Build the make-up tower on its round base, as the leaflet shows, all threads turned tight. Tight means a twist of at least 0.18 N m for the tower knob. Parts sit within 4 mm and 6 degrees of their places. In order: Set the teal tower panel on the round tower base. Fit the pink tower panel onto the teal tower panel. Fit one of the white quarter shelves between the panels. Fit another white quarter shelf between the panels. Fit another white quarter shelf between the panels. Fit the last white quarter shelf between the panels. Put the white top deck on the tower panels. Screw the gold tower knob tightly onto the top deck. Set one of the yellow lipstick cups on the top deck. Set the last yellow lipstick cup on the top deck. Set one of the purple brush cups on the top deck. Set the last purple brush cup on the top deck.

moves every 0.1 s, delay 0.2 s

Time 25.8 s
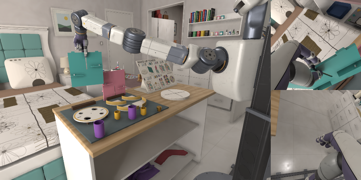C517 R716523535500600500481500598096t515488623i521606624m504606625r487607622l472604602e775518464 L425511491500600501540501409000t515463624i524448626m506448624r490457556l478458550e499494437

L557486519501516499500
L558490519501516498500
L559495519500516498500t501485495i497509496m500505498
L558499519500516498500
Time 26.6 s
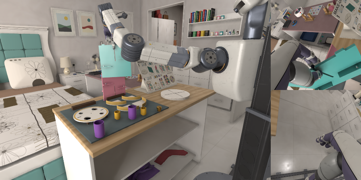C517 R716523535500600500481500598096t515488623i521606624m504606625r487607622l472604602e775518464 L469502505502600501497501400000t514462624i523448625m507447625r490457556l478458550e497502424

L558510520500516498500
L558511520500516498500e499504506
L558513519500516498500e499502508
L557514519500516498500e500497508
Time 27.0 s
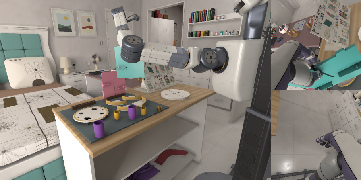C517 R716523535500600500481500598096t515488623i521606624m504606625r487607622l472604602e775518464 L492506512504600500475501403000t514462624i523448625m507447625r490457556l478458550e497503424

L556513519501516498500
L558514519501516498500
L558515519500516498500
L557515520500516498500
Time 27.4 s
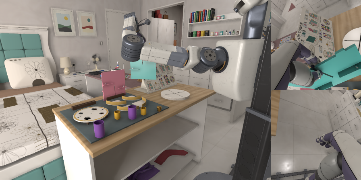C517 R716523535500600500481500598096t515488623i521606624m504606625r487607622l472604602e775518464 L515511520505600500454502411000t514462624i523448625m507447625r490457556l478458550e497502428

L556516520500516498500t503485494m499507496
L555516519500516498500
L555517518500516499500
L555519518500516499500e509488534
